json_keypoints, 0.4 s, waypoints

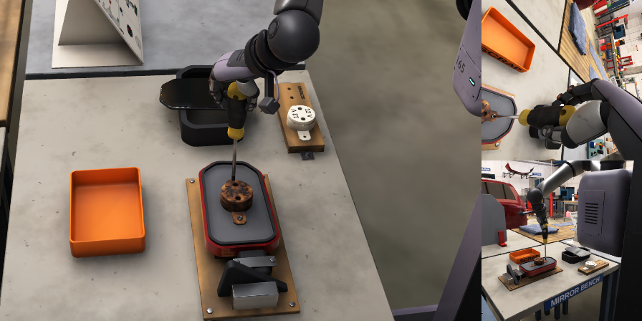R 460 -70 230, -18 -23 -96, 82 -58 -1, 26, tips 12 18 104, 20 56 105, 4 57 105, -8 36 46. Base. Camera 665 871 969, -17 -73 -67, -98 18 6
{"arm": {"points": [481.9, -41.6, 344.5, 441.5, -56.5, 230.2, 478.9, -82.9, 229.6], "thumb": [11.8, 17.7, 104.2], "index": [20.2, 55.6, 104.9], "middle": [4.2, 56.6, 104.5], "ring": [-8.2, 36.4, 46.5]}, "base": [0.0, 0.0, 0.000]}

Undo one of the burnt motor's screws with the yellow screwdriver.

{"arm": {"points": [439.4, -35.9, 341.1, 442.1, -75.4, 226.8, 469.0, -60.4, 226.4], "thumb": [15.6, 45.3, 95.4], "index": [18.5, 43.4, 100.9], "middle": [4.6, 44.3, 99.7], "ring": [-8.2, 36.5, 46.4]}}
